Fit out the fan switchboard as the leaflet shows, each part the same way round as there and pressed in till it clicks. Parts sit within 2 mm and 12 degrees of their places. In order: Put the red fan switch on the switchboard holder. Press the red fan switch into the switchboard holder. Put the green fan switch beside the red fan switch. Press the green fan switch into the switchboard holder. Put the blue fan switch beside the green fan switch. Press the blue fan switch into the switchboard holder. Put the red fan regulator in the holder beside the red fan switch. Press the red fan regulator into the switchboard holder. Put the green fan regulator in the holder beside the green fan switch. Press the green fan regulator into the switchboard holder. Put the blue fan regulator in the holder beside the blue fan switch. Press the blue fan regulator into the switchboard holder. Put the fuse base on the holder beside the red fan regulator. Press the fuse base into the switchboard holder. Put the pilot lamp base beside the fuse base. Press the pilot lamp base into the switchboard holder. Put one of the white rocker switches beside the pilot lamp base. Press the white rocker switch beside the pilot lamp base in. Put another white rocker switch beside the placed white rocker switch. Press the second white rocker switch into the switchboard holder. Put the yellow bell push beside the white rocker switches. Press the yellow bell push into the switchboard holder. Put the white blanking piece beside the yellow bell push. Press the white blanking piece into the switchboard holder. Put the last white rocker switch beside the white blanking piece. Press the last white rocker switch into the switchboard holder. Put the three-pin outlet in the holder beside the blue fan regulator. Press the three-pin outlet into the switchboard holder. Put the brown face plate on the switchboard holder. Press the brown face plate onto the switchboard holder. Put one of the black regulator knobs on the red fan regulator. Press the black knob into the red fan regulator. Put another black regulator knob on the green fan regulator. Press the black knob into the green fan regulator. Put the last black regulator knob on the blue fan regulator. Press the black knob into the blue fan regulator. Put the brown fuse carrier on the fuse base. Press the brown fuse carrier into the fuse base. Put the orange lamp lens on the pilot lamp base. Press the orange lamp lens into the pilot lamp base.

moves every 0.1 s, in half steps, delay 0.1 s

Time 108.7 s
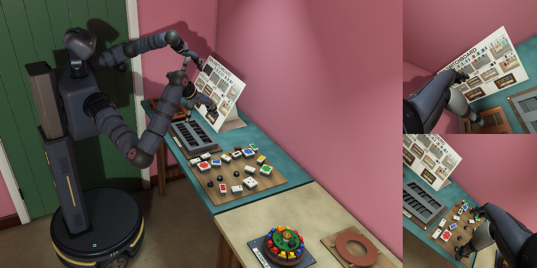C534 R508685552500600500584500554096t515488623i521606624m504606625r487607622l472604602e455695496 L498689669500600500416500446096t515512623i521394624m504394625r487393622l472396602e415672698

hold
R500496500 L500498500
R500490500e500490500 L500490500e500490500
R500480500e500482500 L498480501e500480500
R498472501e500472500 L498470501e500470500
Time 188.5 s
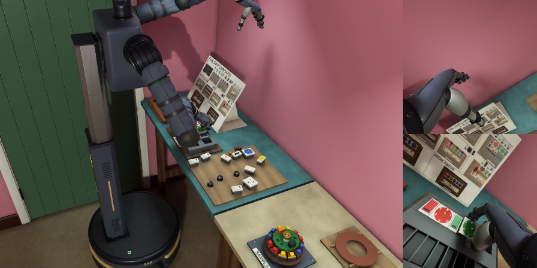C534 R512747617500600505590498543041t515518624i523573626m507573625r490543556l478542551e497690523 L564618638500600500408500460096t515512623i521394624m504394625r487393622l472396602e487601679

R500496500t500496500i500506500m500505500r500499502l500499501
R500488500m500504500r500500504l500500503
R499480498498502501500r500499504l500499504
R499476498494502501500e511496510
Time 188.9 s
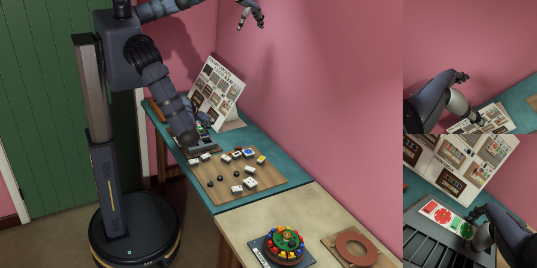C534 R512745617500600505590497543050t515514624i523579626m507578625r490543559l478541553e497690523 L564618638500600500408500460096t515512623i521394624m504394625r487393622l472396602e487601679

R498476501489502501500t500501500r500497504l501498504e515496518
R501484502r500498504
Rr500499504l501499503
hold
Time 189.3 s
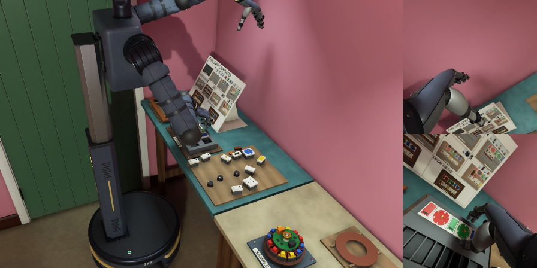C534 R512741617500600500591500542050t515515624i523579626m507579625r490540564l478539558e499689525 L564618638500600500408500460096t515512623i521394624m504394625r487393622l472396602e487601679

R499500498r500500502l501500502
hold
hold
hold
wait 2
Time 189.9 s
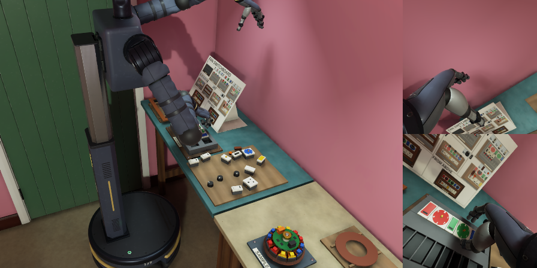C534 R512741617500600500591500542050t515515624i523579626m507579625r490540566l479539560e499689525 L564618638500600500408500460096t515512623i521394624m504394625r487393622l472396602e487601679

Rt500504500i500496500m500496500
Rt500507500i500492500m500493500
R498502501t501511499i500494499m500495499r500500499l500500499
Rt500502500i500497500m500498500r501500500
Rt500503500i500495500m500495500r500500501
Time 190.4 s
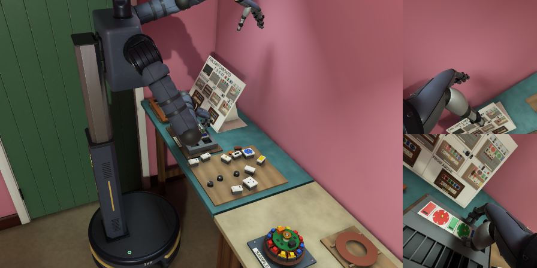C534 R512741617500600500591500542035t515523624i523573625m507573625r490540566l479539559e499689525 L564618638500600500408500460096t515512623i521394624m504394625r487393622l472396602e487601679

Rt500502500m500496500r500500501
Rt500503500m500496500l500500501
Rt501515497i499492498m499493498r500500498l500500499
Rt500501501i501500500m500499501r500500499l500500501
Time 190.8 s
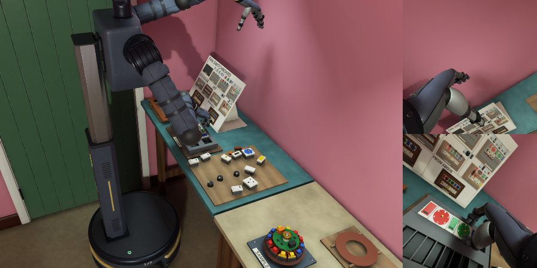C534 R512741617500600500591500542028t515525624i523568625m507569625r490540566l479539559e499689525 L564618638500600500408500460096t515512623i521394624m504394625r487393622l472396602e487601679

Rt500508498i500496499m500496499r500500499l500500499
R500502500t499493501i501504501m500503501r500500501l500500501
R499504498
R499508498
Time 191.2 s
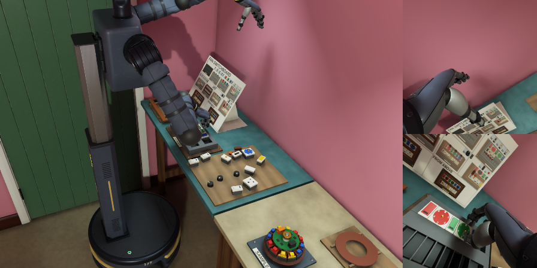C534 R512742617500600500591500542022t515529623i524566625m506566625r490540566l478539559e499689525 L564618638500600500408500460096t515512623i521394624m504394625r487393622l472396602e487601679

R500514500t500498501i500501500
R500520500
R500522500
R500520500
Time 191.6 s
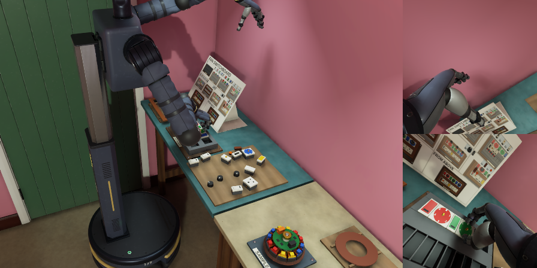C534 R512745616500600500591500542028t515525624i524568625m506568625r490540566l478539560e498690525 L564618638500600500408500460096t515512623i521394624m504394625r487393622l472396602e487601679

R497524499
R497528499
R497528499i500502501m501502501
Ri501503501
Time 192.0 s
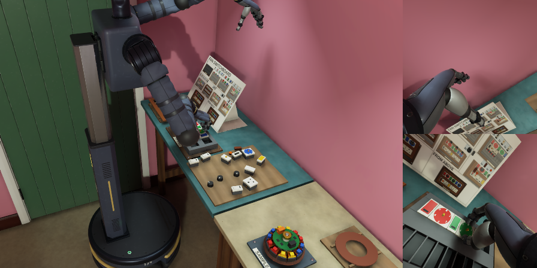C534 R512745617501600501591498542028t514524625i523566624m506567624r490540566l478539560e498690525 L563618637500600500408500460096t515512623i521394624m504394625r487393622l472396602e487601679

Rt502502500m501503502
Ri501504502 L505502506
R497526497t503498500i501509502m501509502
R497512497t503488499i501520501m501519501
R497494499t503486499i501523500m500522501
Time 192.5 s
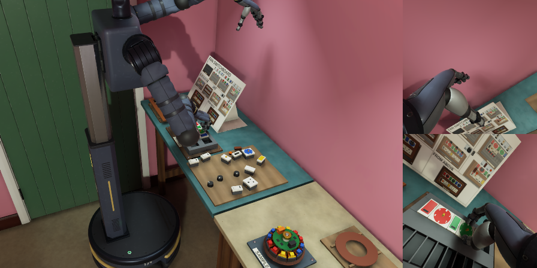C534 R512745617501600501591498542029t514524624i523567625m507568625r490540566l478539560e498690525 L563618637500600500408500460096t515512623i521394624m504394625r487393622l472396602e487601679

R503476501t501489500i501523500m500520501 L505500502
R508460498498504501500t499497500i500503500m499503500e514492502
R528460480500524500500i500494501m500495500e511492499 L498498496
R553466463500546500500t499502500i500492500m500492499e504496498
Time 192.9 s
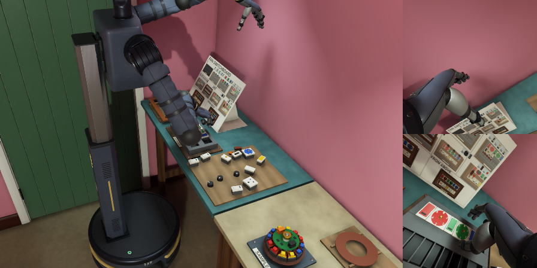C534 R513740616500600500592500539062t516511624i524588625m506588626r490540566l478539560e499689525 L565618638500600500408500460096t515512623i521394624m504394625r487393622l472396602e487601679

R572474452500560500500m500495500
R583482447500566500500
R587492445498568501500
R587498445498566501500e507502515
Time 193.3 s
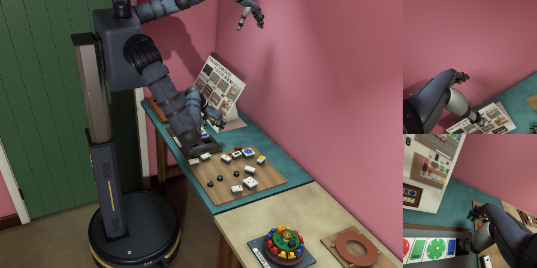C534 R529735605500600500600500494054t516513624i524581625m506581625r490540566l478539560e499689525 L564618637500600500408500460096t515512623i521394624m504394625r487393622l472396602e487601679

R587500445500566500500e511500519
R589500444499568498500e512500525
R587506445499568498500e512500532
R585514446500568500500e515498537
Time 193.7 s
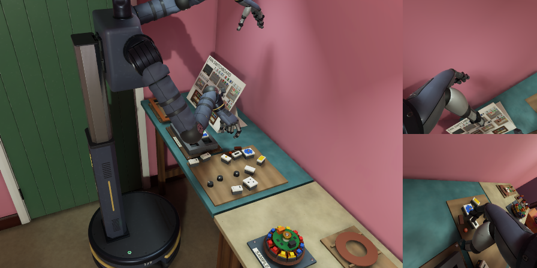C534 R548735593500600500584500446054t516513624i524581625m506581626r490540566l478539560e500689529 L564618637500600500408500460096t515512623i521394624m504394625r487393622l472396602e487601679

R583528447498566501500
R579534451497564499500
R560532462499550498500
R539524475499534498500
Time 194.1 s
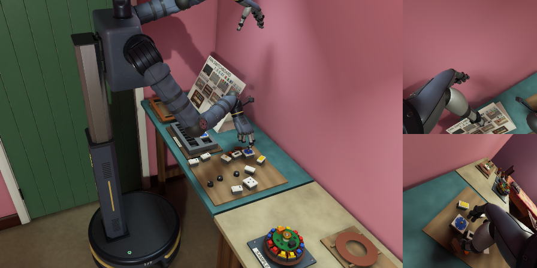C534 R566741582499600500549500413054t516513624i524581625m506581626r490540566l478539560e504689539 L564618638500600500408500460096t515512623i521394624m504394625r487393622l472396602e487601679

R518514487499518498500
R505504496
hold
hold
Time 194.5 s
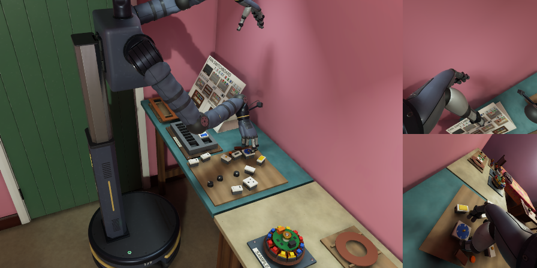C534 R570744579500600500538500408054t516513624i524581625m506581626r490540566l478539560e506688543 L564618638500600500408500460096t515512623i521394624m504394625r487393622l472396602e487601679

hold
hold
hold
R501500502
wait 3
R499526498
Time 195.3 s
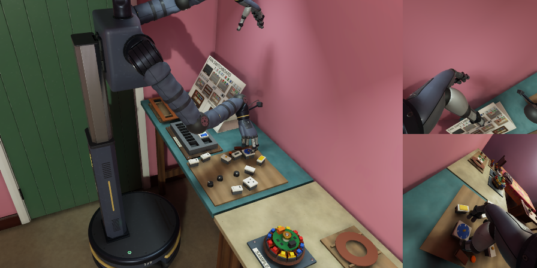C534 R570744580500600500539500408054t516513624i524581625m506581626r490540566l478539560e506688544 L564618638500600500408500460096t515512623i521394624m504394625r487393622l472396602e487601679

R499548498
R497546499
R500528500
R500514500
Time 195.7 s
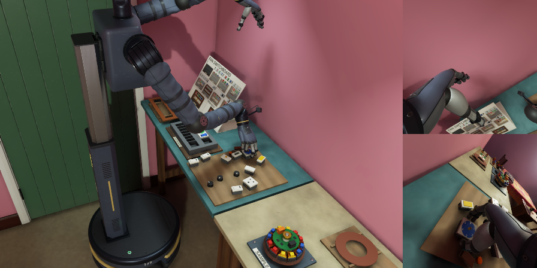C534 R570752579500600500539500408054t516513624i524581625m506581626r490540566l478539560e505689546 L564618638500600500408500460096t515512623i521394624m504394625r487393622l472396602e487601679

hold
hold
Rt499503500i500496500m500495499
Rt499511500i500489500m500489499
Rt500510499i499495500m500495499r500500499l501500499
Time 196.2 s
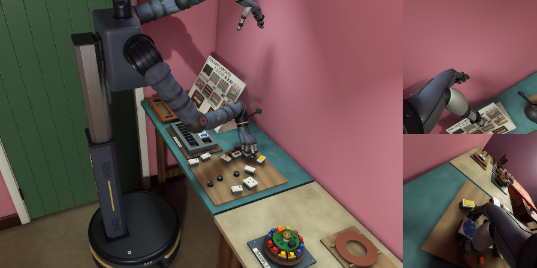C534 R570753579500600500539500408050t515514624i524579625m506578625r490540566l478539560e505689546 L564618637500600500408500460096t515512623i521394624m504394625r487393622l472396602e487601679

Rt500501500m500499500r500501500l501500500
Rt501506499i499496499m500496499
Rt502522495i499486497m499487496r500500498l500500498
Rt504538487i498480495m499481493r500500497
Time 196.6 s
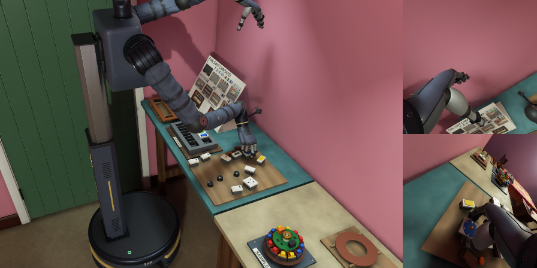C534 R570753579500600500539500408040t515519624i523574625m506574625r490541566l479539560e505689546 L564618638500600500408500460096t515512623i521394624m504394625r487393622l472396602e487601679

Rt504540485i498479495m499480493l501500497
R498496501t504540484i498478494m500480493r500500497l501501497
R500484500r500500497
R500468500t503538485i498479494l500500498
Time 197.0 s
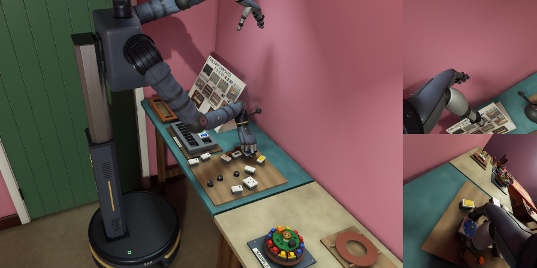C534 R570752580500600500539500408036t515522624i523573625m507572624r490540562l479540556e505689546 L564618638500600500408500460096t515512623i521394624m504394625r487393622l472396602e487601679

R500452500t503534488i498481495m499482494r500500497l500500498e510492484
R496444502500496500500t502530491i498484496m499484495l500500498e511492480
R477450508496478502500t502526493i499486497m499486496r500501497l500501498e498498468
R454462519494456501500t502522494i499487497m499488496l500501498e487504453
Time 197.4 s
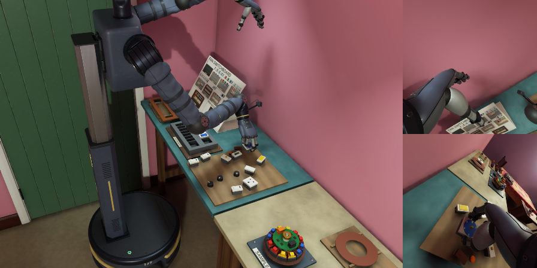C534 R569742580500600500542500409036t515522624i524573625m507573625r490540559l479540553e506688543 L564618638500600500408500460096t515512623i521394624m504394625r487393622l472396602e487601679

R437472526493440499500t502520495i499489498m499489497
R427476529491434500500t501519496i499490498r499501498l500501499
R424484530491432500500t502521495i499489498l500501499
R424492530493432499500t502525493i498487497m499487496
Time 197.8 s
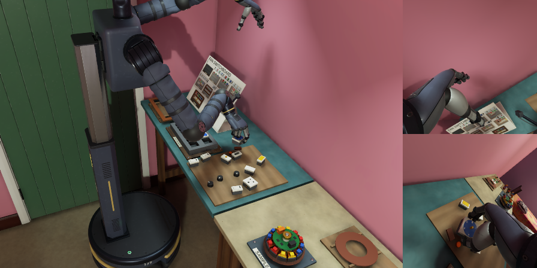C534 R555736585502600494577494437037t515521624i524572625m507573625r490542557l478541552e503689532 L564618637500600500408500460096t515512623i521394624m504394625r487393622l472396602e487601679

R424498530494432496500t503528492i498486497m499486496r500501499e490490450
R424500530493432494500t503529491i498485496m499485495e496486453
R423504529493434494500t503531490i499484496e496486458
R423508529496434495500r500501500
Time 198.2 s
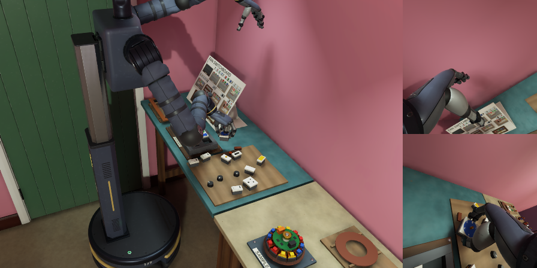C534 R539735592510599491598489484036t515521624i523572625m506572625r490542556l478542551e500687521 L564618638500600500408500460096t515512623i521394624m504394625r487393622l472396602e487601679

R424512530498432495500t503530491
R427514529497434493500t503529491i498485496
R443514519498448495500t502527492i498486496m500486495
R462514513501466497500t502525493i498487497m500487496
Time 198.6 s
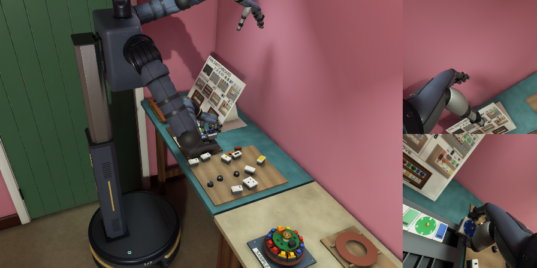C534 R523738598518598494593484532036t515521624i524572625m506572625r490543556l478542551e499684513 L564618637500600500408500460096t515512623i521394624m504394625r487393622l472396602e487601679

R482518508502482499500t502524493i499488497m500488496e503494492
R495524502t502524494i499488498e503498501
R502516499500500500500
hold
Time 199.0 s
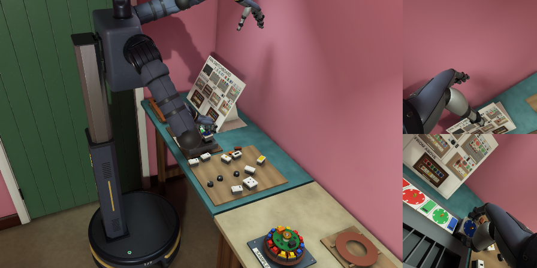C534 R519742599520598497589483543037t515521624i524572625m507572625r490543556l478542551e499683511 L564618638500600500408500460096t515512623i521394624m504394625r487393622l472396602e487601679

hold
hold
Rt502523494i499489497m499489496
R501502502503498501500
R503506501509492505500
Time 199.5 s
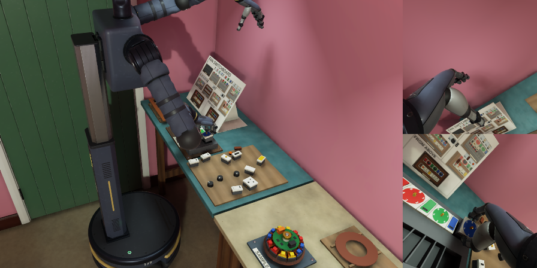C534 R519742599520598497589483543037t515521624i524572625m506572625r490543556l478542551e498683511 L564618637500600500408500460096t515512623i521394624m504394625r487393622l472396602e487601679

R502510499509492505500t502527493i499487497m500487496
R502512499505496502500t503529492i498485497m500486496
R498510501t503530491m499486495
R496504502t503529491
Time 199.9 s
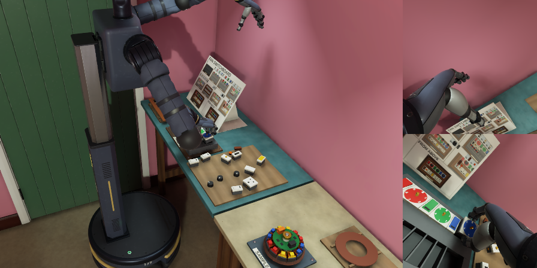C534 R520744600517598503587483546036t515521624i524572625m507572625r490543556l478542551e499682508 L564618637500600500408500460096t515512623i521394624m504394625r487393622l472396602e487601679

R493502503t502528492m499486495
R490500502t502527493i499486497
R495502502502500504500t502526493m500487496
R500506500504502514500t503525493i499487497m500488496
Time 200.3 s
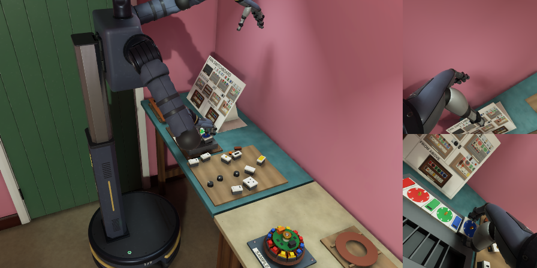C534 R518745600517598503587483546036t514521624i523572626m506572625r490543556l478542551e498682509 L564618638500600500408500460096t515512623i521394624m504394625r487393622l472396602e487601679

R504510498505502520500t503523494i499488497
R506510499505500522500t503522495m500489497
R506508499506500517500
R504504500503500512500t502523494
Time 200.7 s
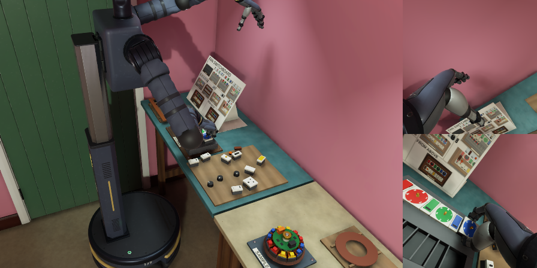C534 R519747600504600506589494545037t515520624i523572625m506572625r490543556l478542551e500680507 L564618637500600500408500460096t515512623i521394624m504394625r487393622l472396602e487601679

hold
Rt501526493i499487497m500488496
Rt501527493i499486497m500487496
Rt502528492
hold
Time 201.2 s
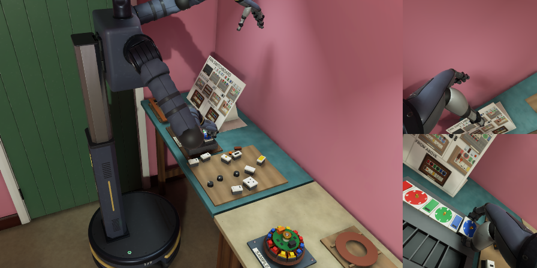C534 R519747600500600507590497544037t515521624i523572625m506572625r490543556l478542551e501679507 L564618637500600500408500460096t515512623i521394624m504394625r487393622l472396602e487601679

Rt501514497i500493498m500493498
R501500502t499500500i499500500m500499500
Rt500498500i500501500m500501500
Rt500498500i500503500m500503500
Rt500497500i500504500m500504500
Rt500496500i500506500m500506500r500499502l500499501
Rt500495500i500504500r500500504l501497503
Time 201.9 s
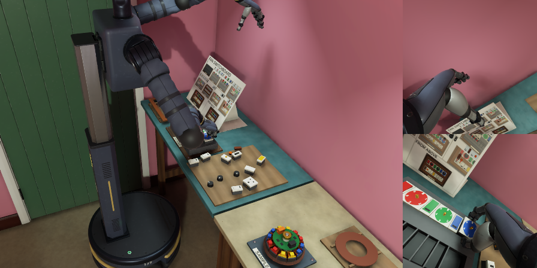C534 R520747600500600507589497545043t515517624i523575625m506575625r490543556l478542551e501679507 L564618638500600500408500460096t515512623i521394624m504394625r487393622l472396602e487601679

Rr500499504l500499504
Ri501500500r500498506l500499503
Rr500498505
Rr500500503l500500503
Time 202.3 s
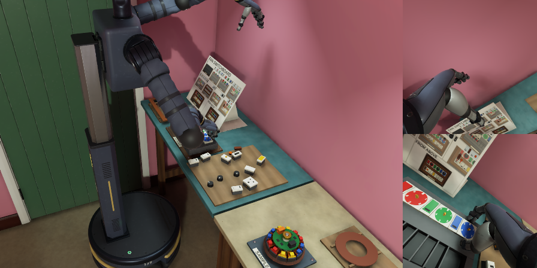C534 R520747600500600507589497545051t515514624i523579625m506579625r490542561l478540555e501679507 L564618638500600500408500460096t515512623i521394624m504394625r487393622l472396602e487601679

Rt501499501r500500502
Rr500500502l500501503
Rl501500502
R500494500
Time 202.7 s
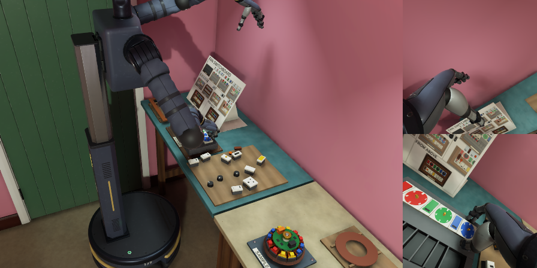C534 R520747600500600507589497545051t515513625i524579625m506579625r490541565l478540558e501679507 L564618638500600500408500460096t515512623i521394624m504394625r487393622l472396602e487601679

R500484500t501500500
R500476500496502500500t500501500l500499501
R498472501489506501500
R496478502487506501500
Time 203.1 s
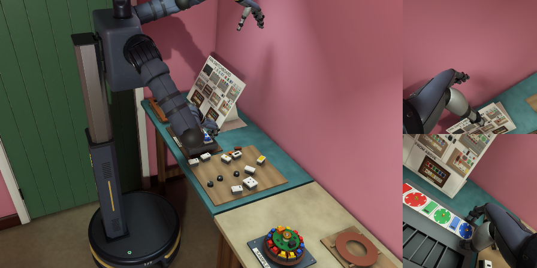C534 R520744600500600506590497544051t516513625i524579625m506579625r490541566l479540559e501678507 L564618637500600500408500460096t515512623i521394624m504394625r487393622l472396602e487601679

R498490501
hold
hold
hold
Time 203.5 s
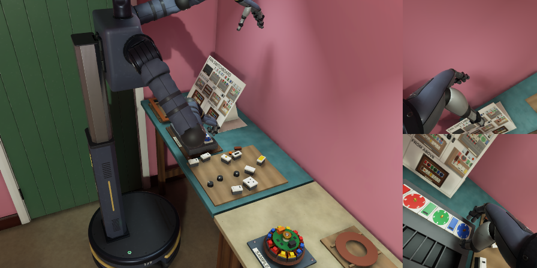C534 R519741600500600500591500542051t516514625i524579625m506579625r490541566l478539560e502679509 L564618638500600500408500460096t515512623i521394624m504394625r487393622l472396602e487601679

Rt499509499i500491500m500492500
Rt500505499i500498500m500498500
Rt501518497i499491499m500492499r500500498l501500498
Rt500503500i500494500m500496500r500499500l501500500
